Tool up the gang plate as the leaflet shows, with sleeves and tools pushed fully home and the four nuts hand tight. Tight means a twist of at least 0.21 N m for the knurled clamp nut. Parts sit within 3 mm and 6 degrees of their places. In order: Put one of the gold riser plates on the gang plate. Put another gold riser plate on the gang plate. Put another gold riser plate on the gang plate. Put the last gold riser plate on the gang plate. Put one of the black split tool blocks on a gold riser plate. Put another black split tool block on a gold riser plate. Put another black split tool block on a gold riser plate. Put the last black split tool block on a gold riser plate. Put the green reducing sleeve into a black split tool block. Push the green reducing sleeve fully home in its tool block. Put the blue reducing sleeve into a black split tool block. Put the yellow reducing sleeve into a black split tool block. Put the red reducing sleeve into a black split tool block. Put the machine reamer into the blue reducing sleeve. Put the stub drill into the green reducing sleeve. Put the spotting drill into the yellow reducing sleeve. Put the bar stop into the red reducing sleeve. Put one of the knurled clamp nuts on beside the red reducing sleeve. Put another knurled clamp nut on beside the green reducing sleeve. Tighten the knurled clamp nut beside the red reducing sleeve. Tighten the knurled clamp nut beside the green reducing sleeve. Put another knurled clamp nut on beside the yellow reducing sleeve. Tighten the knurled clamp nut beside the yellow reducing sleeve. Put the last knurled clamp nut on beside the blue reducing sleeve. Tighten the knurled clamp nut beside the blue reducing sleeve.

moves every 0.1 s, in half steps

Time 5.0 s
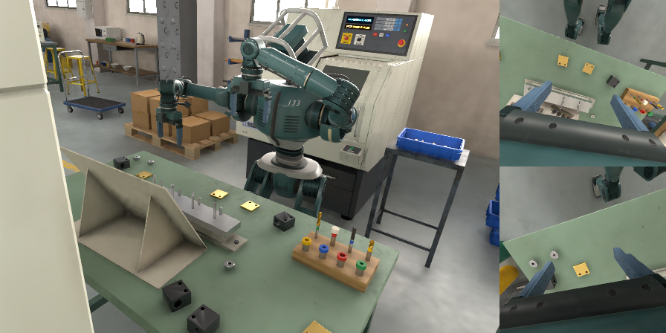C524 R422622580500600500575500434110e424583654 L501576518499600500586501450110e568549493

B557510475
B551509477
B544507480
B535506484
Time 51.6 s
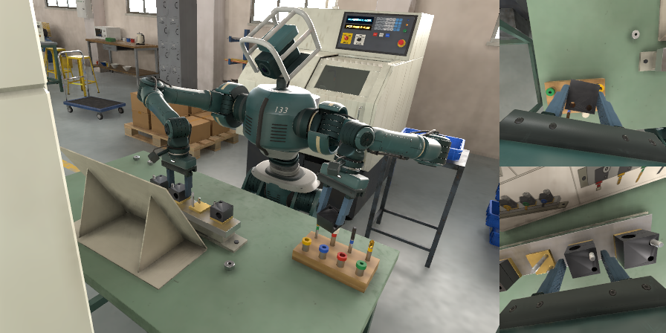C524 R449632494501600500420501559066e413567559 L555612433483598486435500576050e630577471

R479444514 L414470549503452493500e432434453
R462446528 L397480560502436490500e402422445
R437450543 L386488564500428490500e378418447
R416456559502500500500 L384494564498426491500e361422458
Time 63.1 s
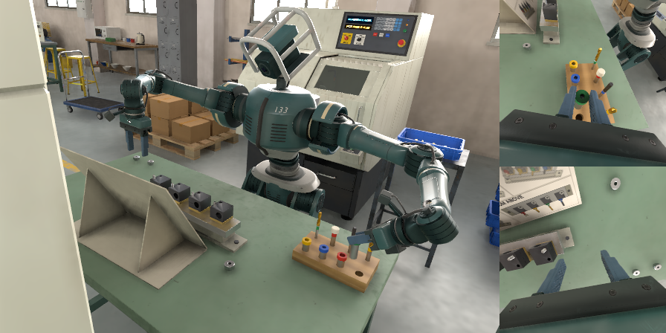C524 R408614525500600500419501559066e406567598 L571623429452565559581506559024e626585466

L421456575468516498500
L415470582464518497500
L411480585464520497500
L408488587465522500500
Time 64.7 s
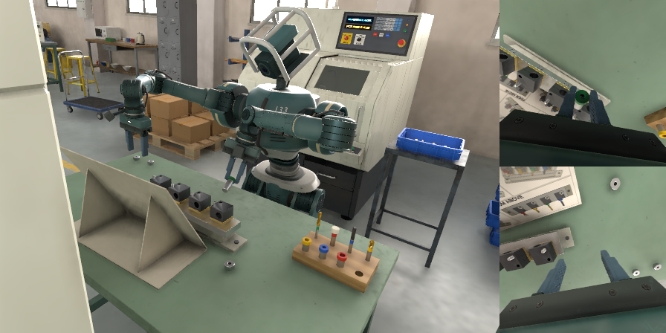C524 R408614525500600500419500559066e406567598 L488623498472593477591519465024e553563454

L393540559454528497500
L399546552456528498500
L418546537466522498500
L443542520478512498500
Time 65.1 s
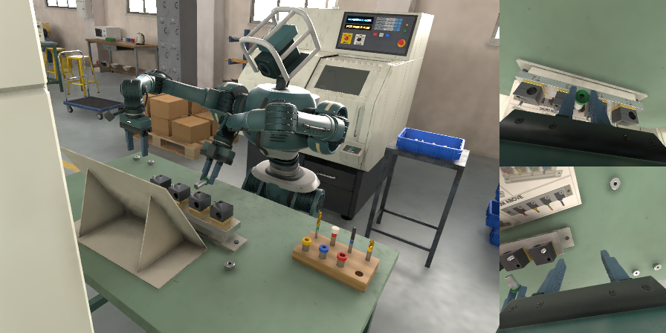C524 R407614525500600500419501559066e406567598 L467632510468583455583503444024e522563473

L470526507490506500500
L489510502
L498502500
hold
hold
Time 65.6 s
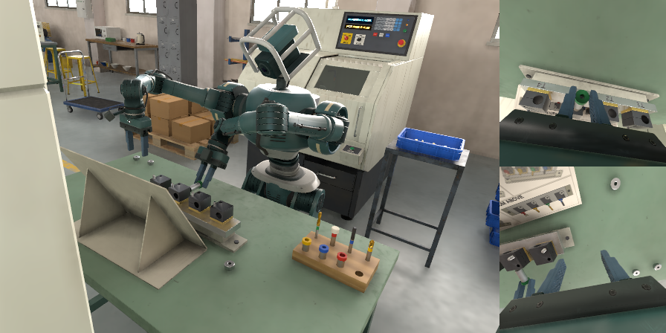C524 R408614525500600500419501559066e406567598 L464636510466581453582500442024e518564477

L496500497
L493498493500502500500
L494498491
L494498491
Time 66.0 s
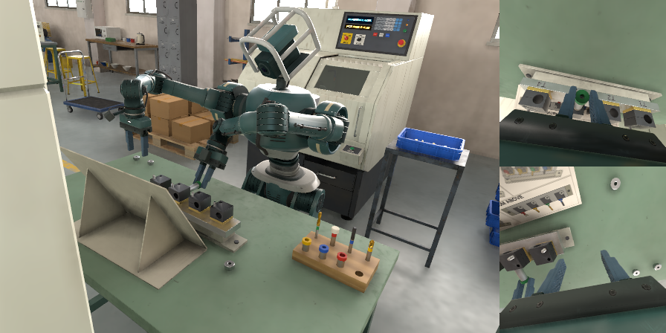C524 R408614525500600500419501559066e406567598 L463636509466582453581500442024e519564476

L493498493
L493498493
L495500493
hold
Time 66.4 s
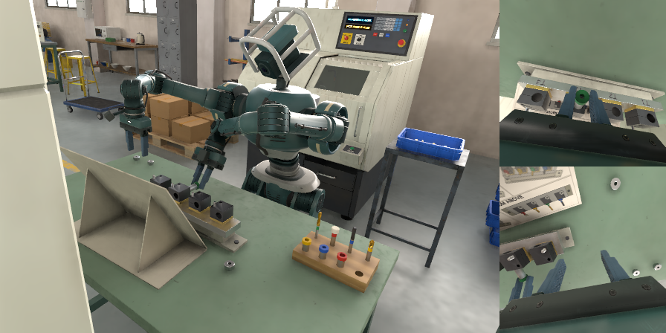C524 R408614525500600500419501559066e406567598 L461636507466582453581500442024e519564475

hold
L490500488
L480500474
L477500469
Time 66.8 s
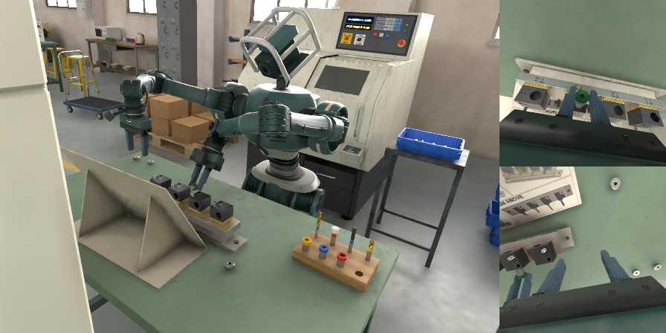C524 R408614525500600500419501559066e406567598 L459636505466582453581500442024e520565475

L480500474
L485500481
L488500486
L493500493
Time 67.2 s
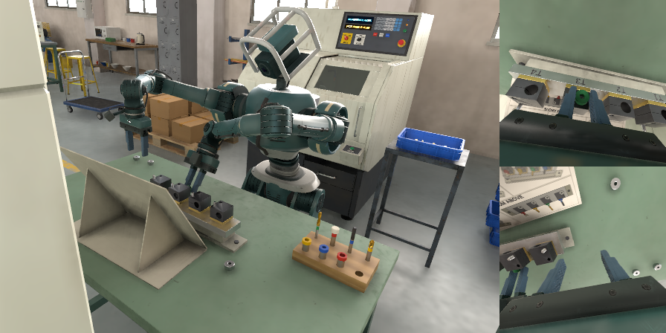C524 R408614525500600500419501559066e406567598 L456636500466581453581500442024e521565473

L496500497
hold
hold
L498500498500500500515
hold
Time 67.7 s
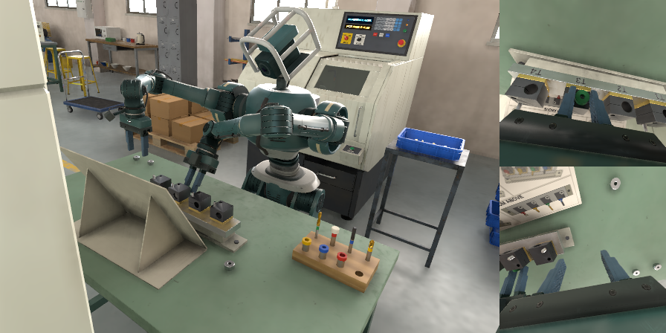C524 R408614525500600500419501559066e406567598 L456636500466582453581500442030e521565473

hold
hold
hold
L500498500
L503488505
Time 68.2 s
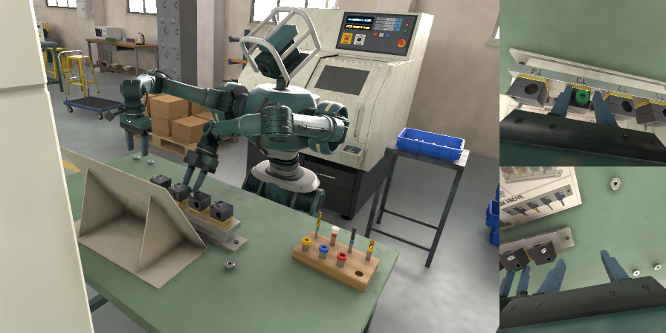C524 R408614525500600500419501559066e406567598 L456635500466582453581500441039e521565473

L510472514502500498500
L513450517512500492500
L506422509524500482500
L500412498531500477500
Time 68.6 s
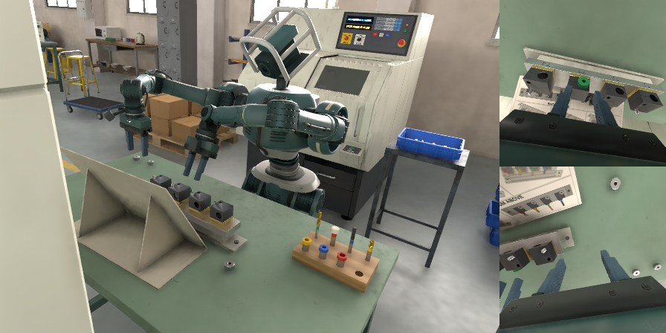C524 R408614525500600500419501559066e406567598 L457622502474589464581500441039e525560472

L495422495530500479500
L495448495521500486500
hold
L498496498500500498500
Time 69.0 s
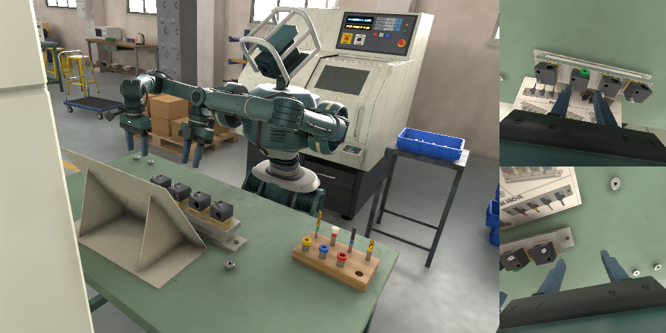C524 R408614525500600500419501559066e406567598 L457613501482595476581500441039e527558470

L500500500
hold
B498498502
B493493507
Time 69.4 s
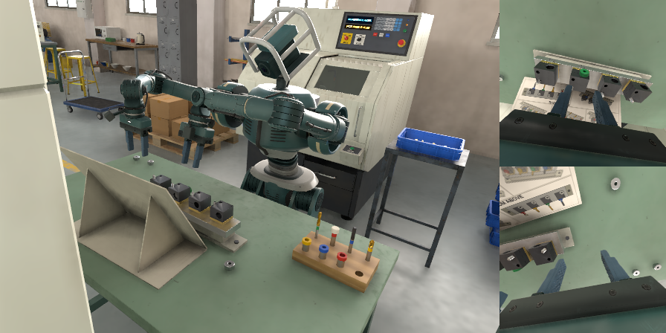C524 R408614525500600500419500559066e406567598 L457613502482595475581500441039e527558471

B487486513
B482478520
B477472525
B474469528
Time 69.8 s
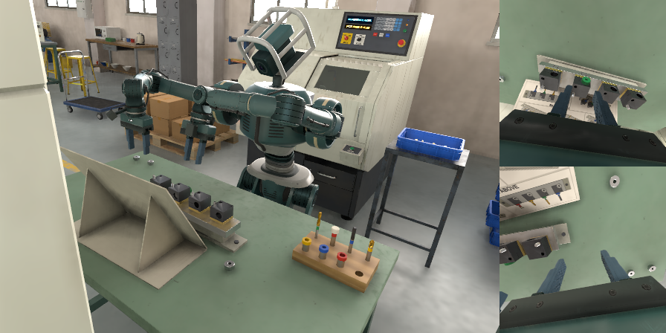C524 R407614530500600500415500553066e402567602 L458613510484595474585500447039e530558482

B473468530
B474468529
B475470527
B478474524
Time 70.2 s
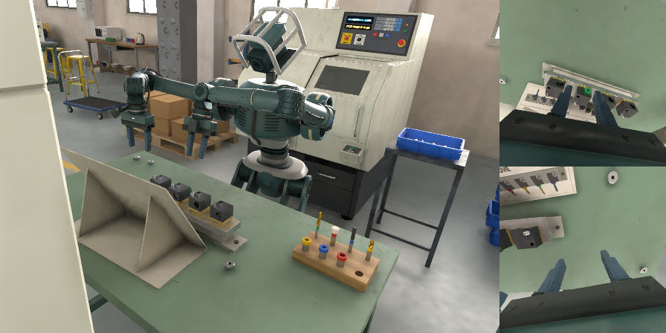C524 R406614536501600500411501546066e394567608 L458613520486595473589500454039e532558499

B483480519
B489487512
B496495505
hold
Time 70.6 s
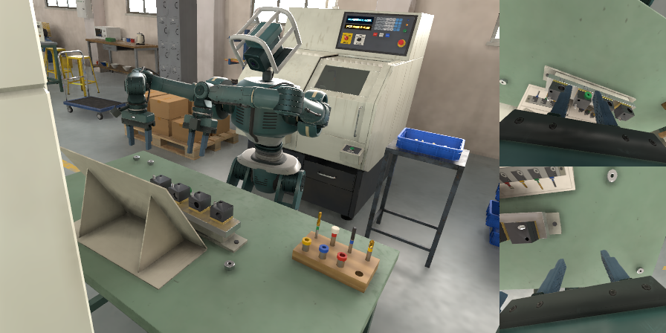C524 R406614538501600500410501543066e390567610 L458612524487595472590500457039e533558507

hold
hold
hold
hold
hold
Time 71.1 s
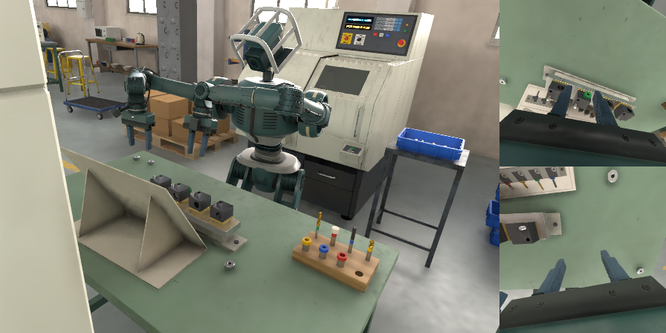C524 R406614538500600500410501543066e391567610 L459613524487595472590500457039e533558507

L524492478504494503500
L553484455509486508500
L578488433514474511500
L590496421520466514500
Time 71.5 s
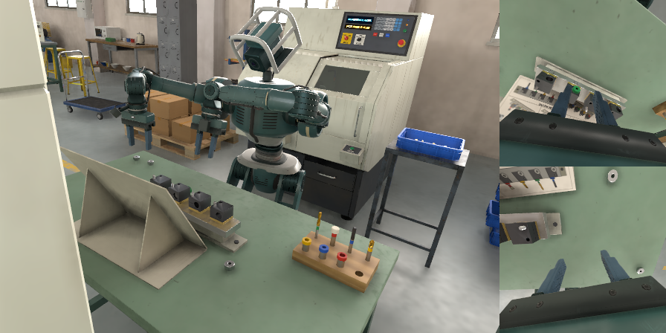C524 R406614538501600500410501543066e391567610 L469610515485596476594507468039e547559500

L597504416524462515500
L597510414524462513500
L597512414524462511500
L597514414524462511500
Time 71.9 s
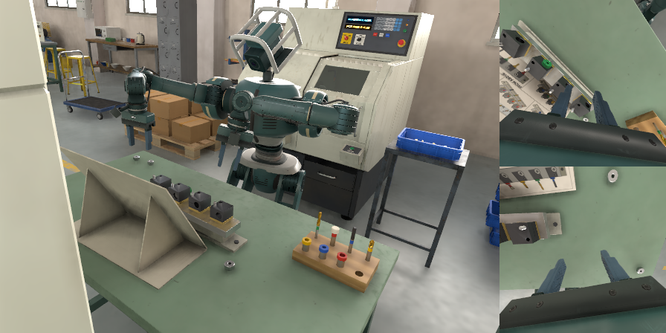C524 R406614538501600500410501543066e391567610 L490612496479597489598521498039e576567494

L597516414523460508500e608528512
L597518414525460507500
L597518416525462507500
L597520416526462505500
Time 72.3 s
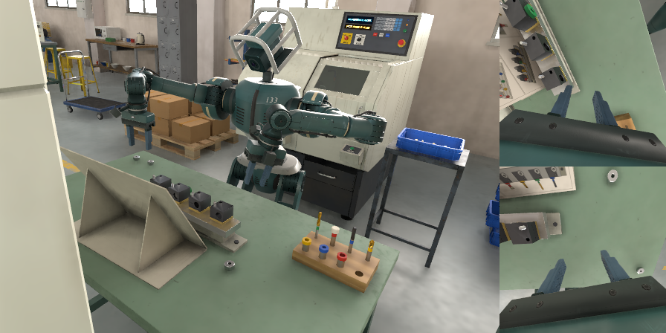C524 R406614538501600500410501543066e391568610 L512616477474597501592524532039e598574498

L595522414526462505500
L595524414526462503500
L597528416526464501500
L595530416526464501500e507510503
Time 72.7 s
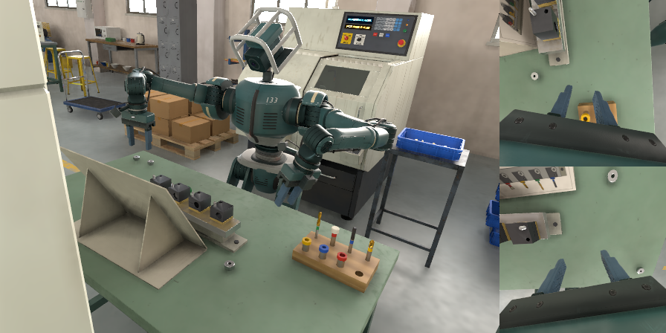C524 R406614538501600500410501543066e391568610 L531620461470595511580518557039e606580501

L595532416527462499500
L590534421525466497500
L571538436519476497500
L547534456511486498500
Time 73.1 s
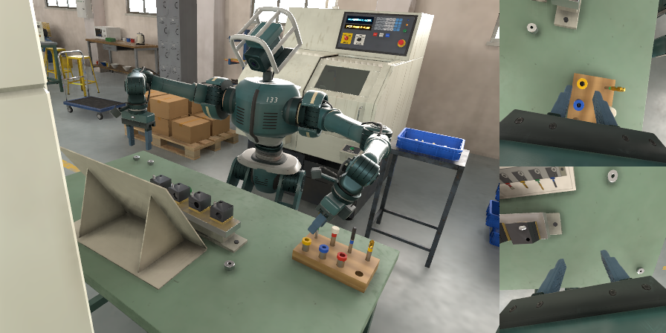C524 R406614538500600500410500543066e391567610 L553629442465591523561503580039e601582498

L524522478504492499500
hold
hold
hold
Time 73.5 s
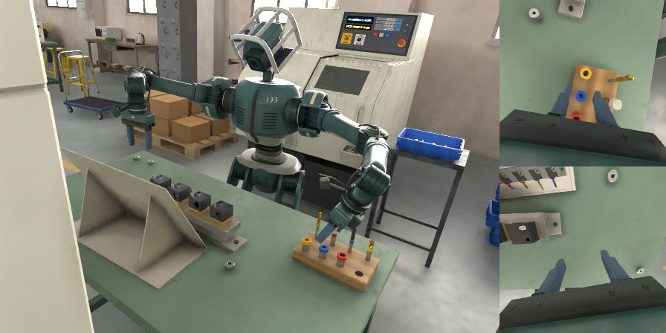C524 R406614538500600500410501543066e391567610 L557631439464590524558501582039e599583497

hold
hold
L498500498
hold
L498500498
